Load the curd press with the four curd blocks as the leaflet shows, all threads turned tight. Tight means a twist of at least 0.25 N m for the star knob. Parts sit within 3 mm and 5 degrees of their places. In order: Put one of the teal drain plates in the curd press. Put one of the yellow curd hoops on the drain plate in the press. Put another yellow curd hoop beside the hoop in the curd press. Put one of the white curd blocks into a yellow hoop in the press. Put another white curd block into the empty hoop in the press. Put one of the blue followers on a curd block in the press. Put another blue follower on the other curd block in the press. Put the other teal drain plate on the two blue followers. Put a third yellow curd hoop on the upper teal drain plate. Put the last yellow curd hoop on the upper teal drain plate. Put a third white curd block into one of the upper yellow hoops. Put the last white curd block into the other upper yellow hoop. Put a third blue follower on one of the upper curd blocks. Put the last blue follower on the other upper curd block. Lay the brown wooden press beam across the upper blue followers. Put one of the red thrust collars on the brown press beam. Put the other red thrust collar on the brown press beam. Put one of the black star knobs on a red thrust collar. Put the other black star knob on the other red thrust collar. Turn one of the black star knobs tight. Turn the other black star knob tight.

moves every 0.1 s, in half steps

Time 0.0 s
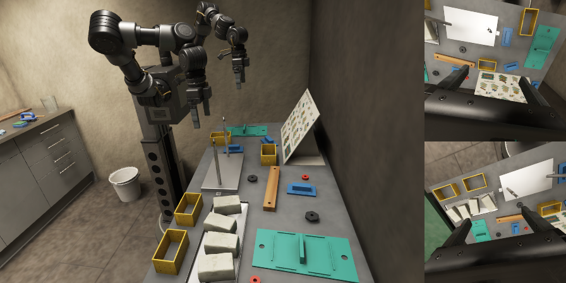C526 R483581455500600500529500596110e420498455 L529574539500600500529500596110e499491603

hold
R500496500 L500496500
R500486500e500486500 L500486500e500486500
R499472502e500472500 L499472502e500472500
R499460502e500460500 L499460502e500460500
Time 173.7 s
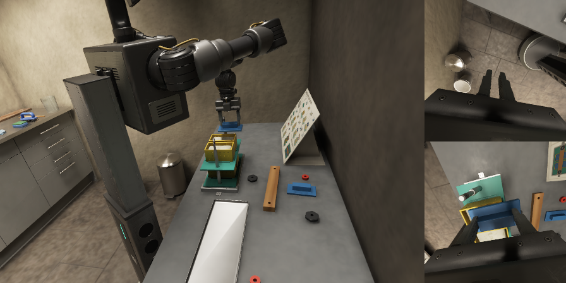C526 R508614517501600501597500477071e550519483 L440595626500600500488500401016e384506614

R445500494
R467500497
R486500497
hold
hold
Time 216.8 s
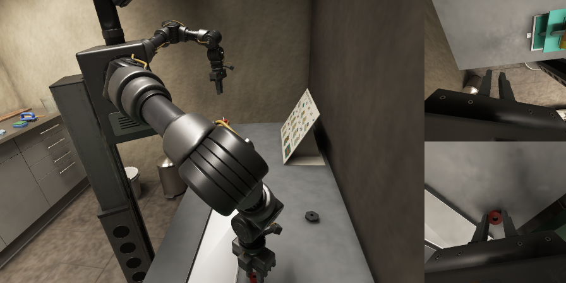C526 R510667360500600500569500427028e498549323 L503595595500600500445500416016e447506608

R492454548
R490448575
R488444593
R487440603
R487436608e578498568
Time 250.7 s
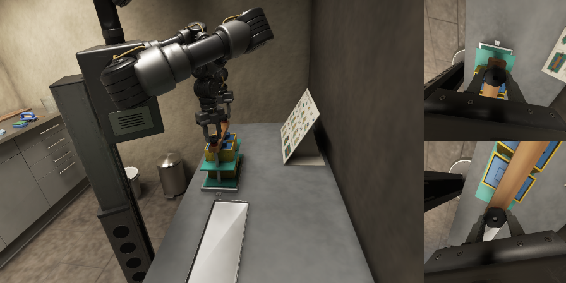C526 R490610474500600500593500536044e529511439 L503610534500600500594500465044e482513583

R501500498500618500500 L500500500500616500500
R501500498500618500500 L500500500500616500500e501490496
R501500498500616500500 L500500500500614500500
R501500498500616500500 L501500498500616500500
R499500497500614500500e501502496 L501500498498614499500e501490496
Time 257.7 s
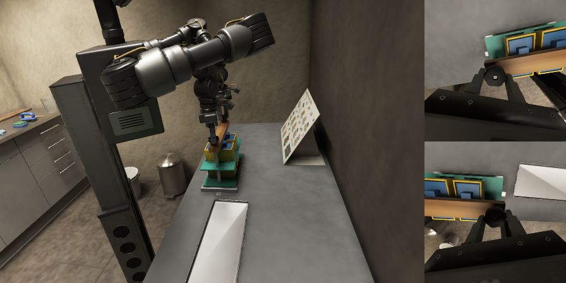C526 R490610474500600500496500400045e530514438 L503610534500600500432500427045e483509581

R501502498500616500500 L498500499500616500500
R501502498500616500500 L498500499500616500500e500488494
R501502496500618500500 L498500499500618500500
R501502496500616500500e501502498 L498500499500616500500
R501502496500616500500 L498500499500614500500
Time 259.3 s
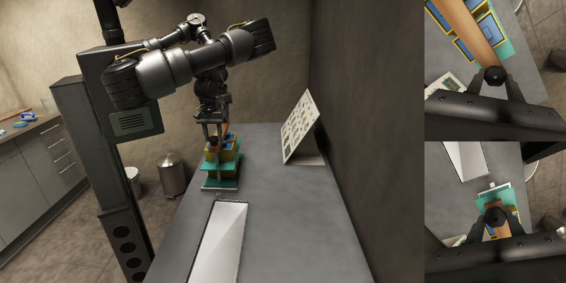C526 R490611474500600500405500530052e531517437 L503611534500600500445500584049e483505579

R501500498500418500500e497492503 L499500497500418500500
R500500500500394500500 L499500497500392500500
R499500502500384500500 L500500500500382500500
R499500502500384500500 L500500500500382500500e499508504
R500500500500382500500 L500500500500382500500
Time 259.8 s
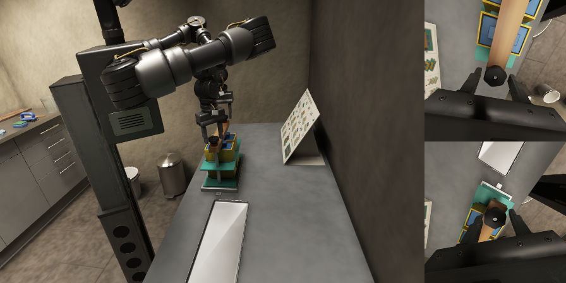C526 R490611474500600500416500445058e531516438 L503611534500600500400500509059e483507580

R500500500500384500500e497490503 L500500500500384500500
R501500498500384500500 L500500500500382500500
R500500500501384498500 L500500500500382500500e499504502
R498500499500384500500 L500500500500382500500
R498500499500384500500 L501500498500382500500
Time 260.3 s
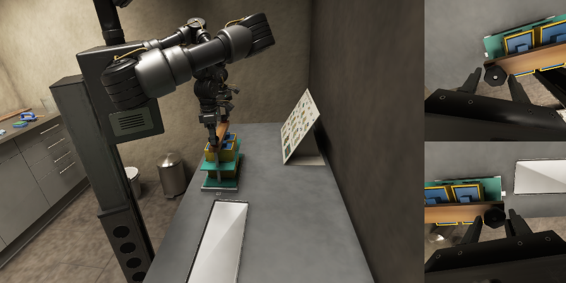C526 R490611474500600500505500400058e530514438 L503611534500600500442500418059e483509581

R500500500500382500500e499492502 L499500497500380500500
R500500500502384501500 L498500499500382500500
R500500500500384500500 L500500500500382500500
R500500500500384500500 L500500500500382500500e499506502
R500498500500384500500e497488501 L500500500500382500500
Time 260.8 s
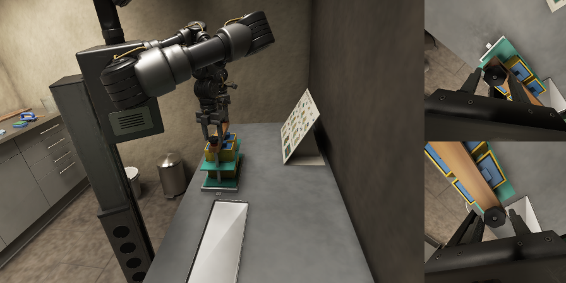C526 R490611474500600500589500454058e530513439 L503611533500600500544499410059e482512583

R500500500500384500500 L500500500499382502500
R501500498500382500500 L500500500499382502500
R500500500500382500500 L500500500502380501500
R500500500500382500500e497490501 L500498500502380501500e502504501
R500500500500384500500 L500500500500382500500
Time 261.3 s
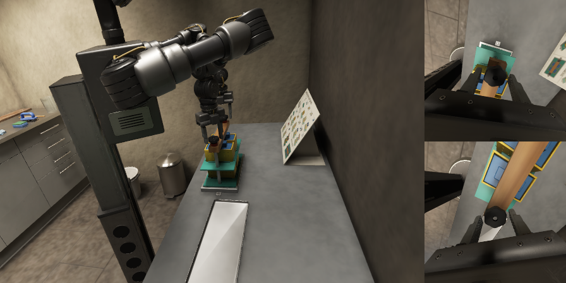C526 R490611474500600500584500554058e529511439 L503611534500600500600500494059e482514583

R500498500500384500500 L498500499500382500500
R498500499500384500500 L498500499500382500500e499506502
R498500499500382500500 L500500500500380500500
R500500500500408500500 L500500500500406500500
R500500500500452500500 L500500500500452500500
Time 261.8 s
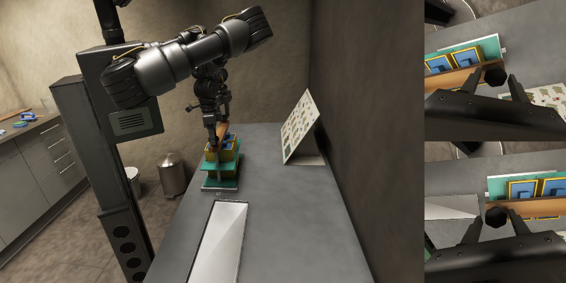C526 R490611474500600500502500600058e529510440 L503611534500600500559500581059e482516584

R500500500
hold
hold
R500500500500512500476 L501500498500510500476
R500500500500528500500 L501500498500528500500
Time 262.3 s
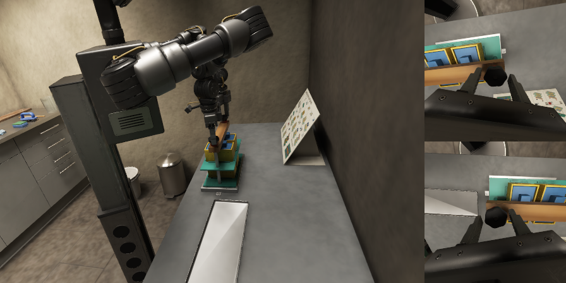C526 R490611474500600500499500600058e529510440 L503611533500600500556500583056e482517584

R500500500500562500500e500498500 L500500500500564500500
R500500500500594500500 L498500499500596500500e502488494
R501500498500612500500 L498500499500614500500
R501500498500616500500 L498500499500618500500
R501500498500618500500 L498500499500618500500
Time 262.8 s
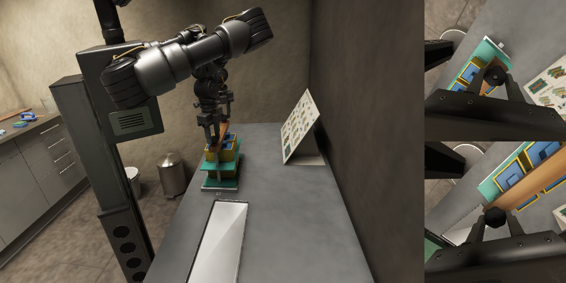C526 R490611474500600500571500571044e529511440 L503611533500600500599500515045e482515584

R501500498500616500500e501502496 L498500499500618500500e502488494
R501500498500618500500 L500500500500620500500
R501500498500616500500 L500500500500618500500
R501500498500616500500 L500500500500618500500
R501500498500616500500e503504497 L500500500500618500500e502488494
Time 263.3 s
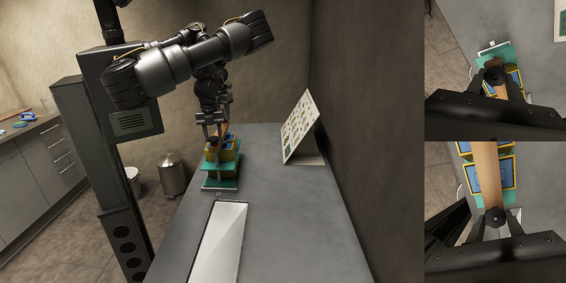C526 R490611474500600500597500475044e530512439 L503611534500600500562500422045e482513583

R501500498500616500500 L500500500500618500500
R501500498500616500500 L500500500500618500500
R501500498500616500500 L501500498500618500500e501486496
R501500498500616500500 L501500498500618500500
R501500498500616500500e500500500 L501500498500618500500
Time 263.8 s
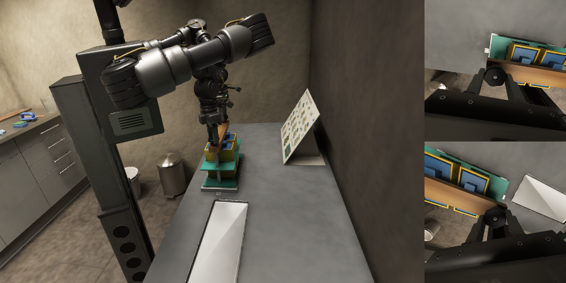C526 R490611474500600500527500404044e530514438 L503611534500600500462500408045e483510581

R501500498500616500500 L501500498500618500500
R501500498500618500500 L501500498498620499500
R501500498500616500500 L501500498498618499500e499490497
R501500498500616500500 L499500497500616500500
R501500498500616500500 L499500497500618500500
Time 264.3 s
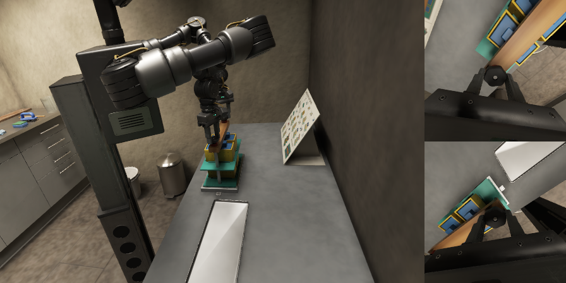C526 R490611474500600500430500428044e531516438 L503611534500600500401500487045e483507580

R501500498500618500500e500502500 L499500497500620500500
R501500498500616500500 L499500497500618500500
R501500498500616500500 L499500497500618500500e502490494
R501500498500608500500 L499500497500610500500
R501500498500570500500 L499500497500572500500
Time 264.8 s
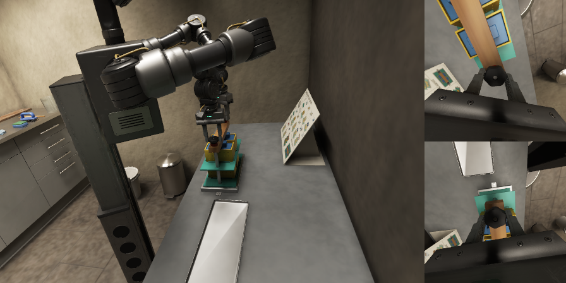C526 R490611474500600500403500522044e531517438 L503611534500600500439500579045e484505579

R501500498500528500500
hold
L499500497500500500500
hold
R501500498500498500514 L499500497500500500513
hold
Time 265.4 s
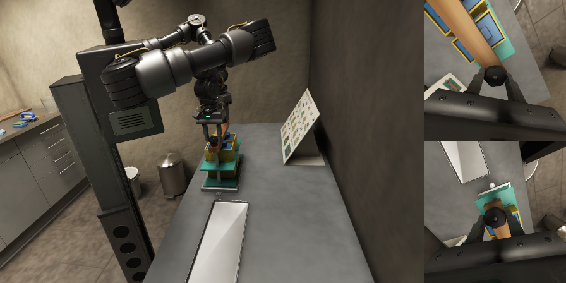C526 R490611474500600500406500534044e531517438 L503611534500600500450500586045e484505579

hold
hold
hold
hold
R498498499500494500500 L499498502500494500500
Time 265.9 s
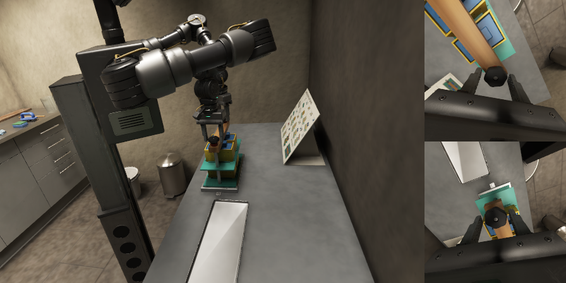C526 R490611474500600500406500534058e531517437 L503611533500600500449500586058e484505579

R498498499500484500500 L500498500500484500500
R500500500500456500500 L500500500500456500500e499502502
R500500500500418500500 L500500500500416500500
R500500500500390500500e497490503 L500500500500390500500e498506506
R500500500500378500500 L500500500500380500500
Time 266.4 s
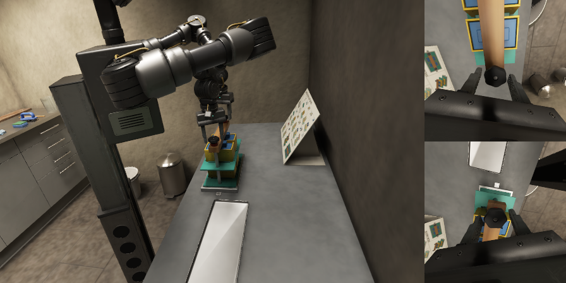C526 R490611474500600500404500471058e531516438 L503611533500600500408500539058e484506579

R500500500500378500500 L498500499500378500500
R498500499500378500500 L498500499500378500500e498508506
R500500500500378500500 L500500500500378500500
R501500498500378500500e497490503 L500500500500378500500
R501500498500378500500 L500500500500378500500
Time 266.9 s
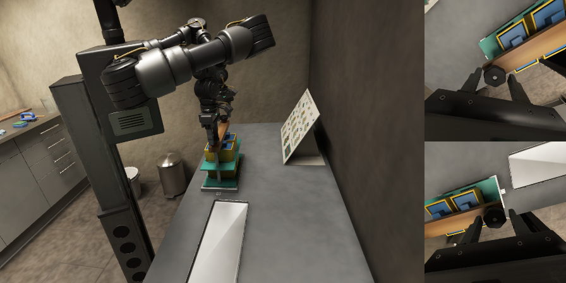C526 R490611474500600499481499402058e531515438 L503611533500600500422500437058e483509581

R500500500502378501500 L500500500500378500500e499506504
R499500502502378501500 L500500500500380500500
R500498500501380498500 L500498500500380500500
R500500500501378498500e496488505 L501500498500378500500
R500500500500378500500 L500500500502378501500
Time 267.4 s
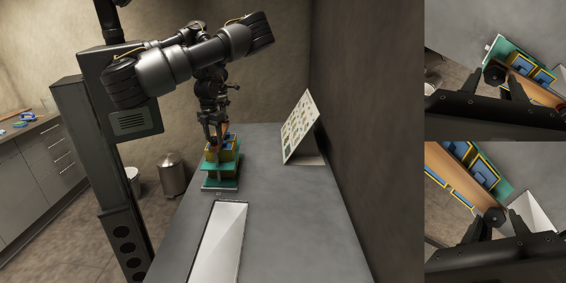C526 R490611474500600500578500438058e530513439 L503611533500600500520500402058e483512583

R498500499500380500500 L498500499502380501500e503506499
R500500500500378500500 L500500500500380500500
R500500500500378500500 L500500500500380500500
R500500500500380500500 L500500500500380500500e499506502
R500498500500378500500 L500500500500378500500
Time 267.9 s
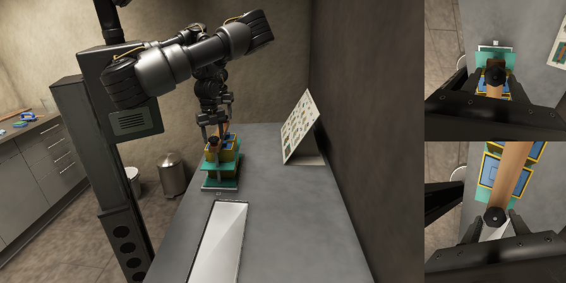C526 R490611474500600500592500540058e530512439 L503611534500600500596500471058e482514583

R500498500500378500500e497488501 L500500500500378500500
R498500499500378500500 L500500500500378500500
R498500499500380500500 L498500499500380500500e500506500
R500500500500380500500 L499500497500380500500
R500500500500378500500 L500498500500378500500
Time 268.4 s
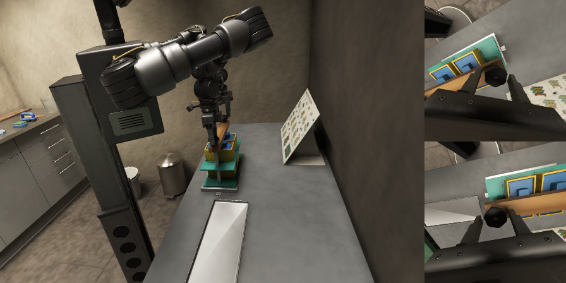C526 R490611474500600500507500600058e529510440 L503611533500600500571500571058e482516584

R500500500500378500500e497490503 L500498500499378502500
R500500500500376500500 L500500500499378502500
R500500500500404500500 L500500500500406500500e500502500
R500500500500452500500 L500500500500452500500
L501498498500486500500
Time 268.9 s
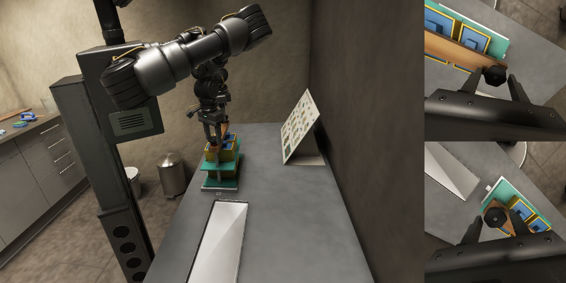C526 R490611474500600500436500577058e528509440 L503611533500600500502500600058e482517585

hold
hold
R500500500500500500476 L499500502500500500476
hold
hold
hold
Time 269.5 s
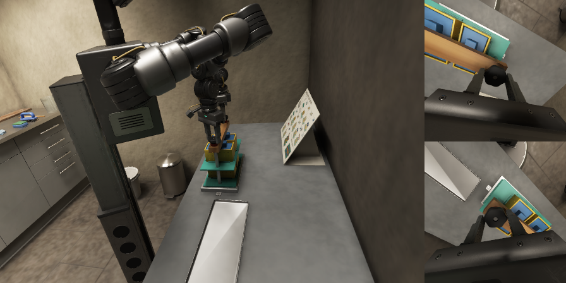C526 R490611474500600500436500577045e528509440 L503611534500600500502500600045e482517585

hold
hold
R501500498500502500500 L499500497500502500500
R501500498500512500500 L499500497500512500500
R501500498500528500500 L499500497500528500500
R501500498500566500500 L499500497500562500500
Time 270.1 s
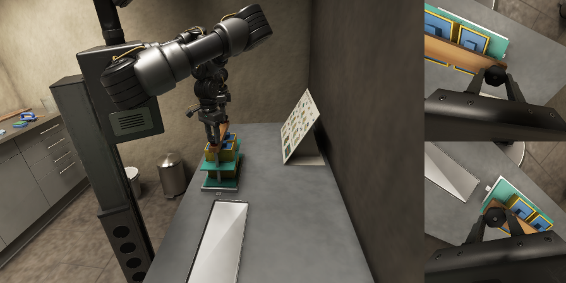C526 R490611474500600500443500582044e529509440 L503611534500600500511500599045e482517584

R501500498500602500500e500502500 L499500497500594500500
R501500498500620500500 L499500497500612500500
R501500498500624500500 L499500497500618500500e501490498
R501500498500624500500 L499500497500616500500
R501500498500626500500 L499500497500616500500e501486498
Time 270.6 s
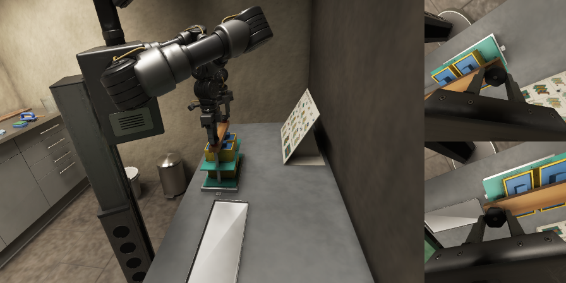C526 R490611474500600500540500592044e529510440 L503611534500600500587500550045e482516584

R501500498500626500500 L499500497500616500500
R501500498500624500500e503504499 L499500497500616500500
R501500498500626500500 L499500497500616500500
R501500498500626500500 L499500497500616500500
R501500498500626500500e503504499 L499500497498616499500e499490497
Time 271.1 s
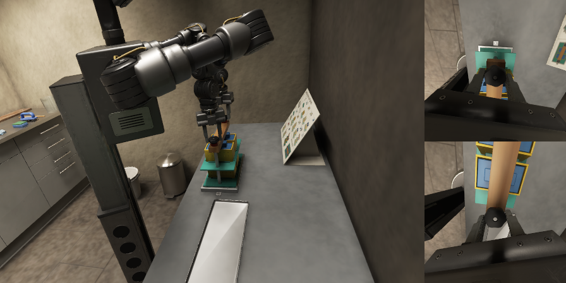C526 R490611474500600500600500504044e530512439 L503611534500600500587500451045e483514583

R501500498502626501500 L499500497498616499500
R501500498502624501500 L499500497500616500500
R501500498502626501500 L499500497500616500500
R501500498502626501500e503504497 L499500497500616500500e499490497
R501500498502626501500 L499500497500616500500
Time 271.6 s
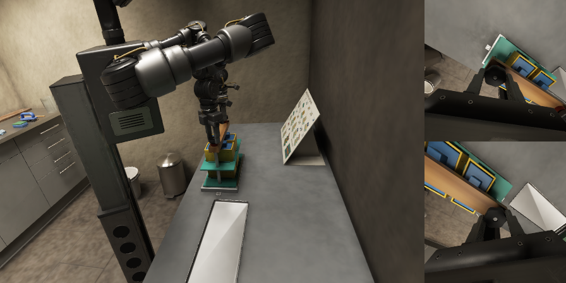C526 R490611474500600500547500412044e530514439 L503611534500600500503500400045e483511582

R501500498502624501500 L499500497500616500500
R501500498500624500500 L499500497500616500500e501490496
R501500498500624500500 L499500497500616500500
R501500498500626500500e501504498 L499500497500616500500
R501500498500626500500 L498500499500616500500e500488494
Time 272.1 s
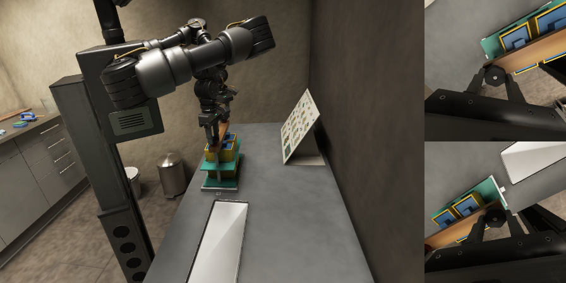C526 R490611474500600500441500419044e531515438 L503611534500600500415500447045e483509581

R501500498500618500500 L498500499500616500500
R501500498500576500500 L499500497500614500500
L499500497500606500500
L498500499500572500500
hold
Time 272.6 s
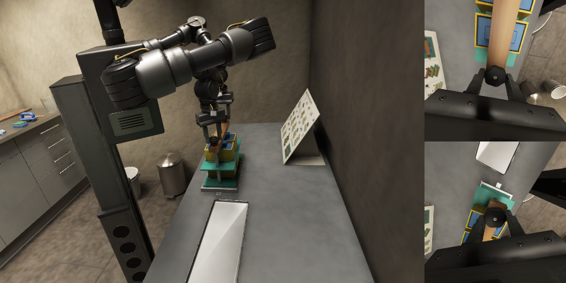C526 R490611474500600500408500460044e531516438 L503611534500600500405500532045e483507580

hold
hold
R501500498500518500500 L498500499500506500500
R501500498500530500500
R501500498500528500500
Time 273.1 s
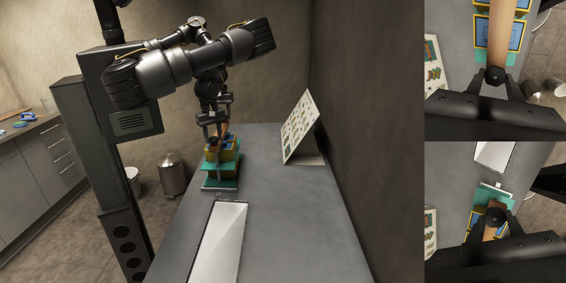C526 R490611474500600500405500468044e531517437 L503611534500600500406500534045e483507580

hold
hold
hold
R501500498498508499522 L499500497499504502521
hold
R501500498500506500500
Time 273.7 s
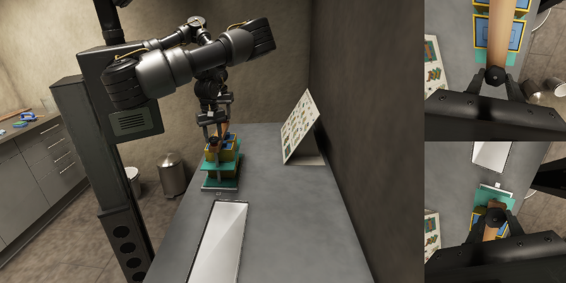C526 R490611474500600500404500472044e531517438 L503611534500600499406500535046e483507580

hold
hold
L502500501
hold
L500500500
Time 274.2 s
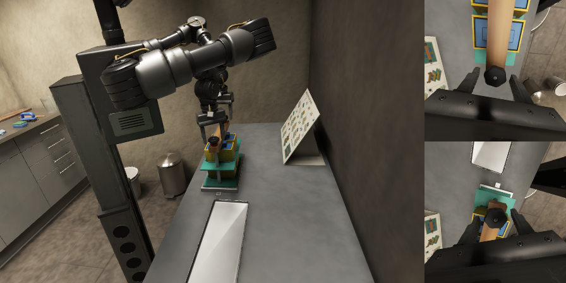C526 R490611474500600500403500474066e531517437 L503611533500600500407500536066e483507580

hold
hold
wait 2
R498498499 L500498500
R498492499 L500492500e499488496
R500482500 L500482500
